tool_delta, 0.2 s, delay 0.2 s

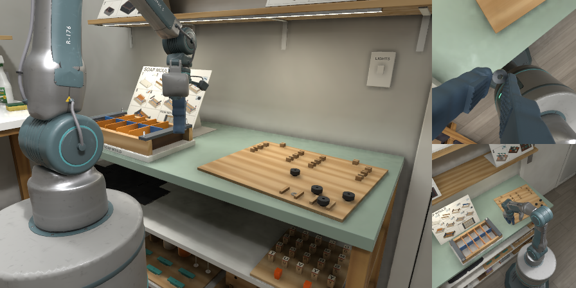R -105 230 862, -1 97 -23, 1 -23 -97, 17. Base. Camera 359, 0 30 95, 100 -1 0

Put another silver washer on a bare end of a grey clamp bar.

R497500499500501500497 B476576500
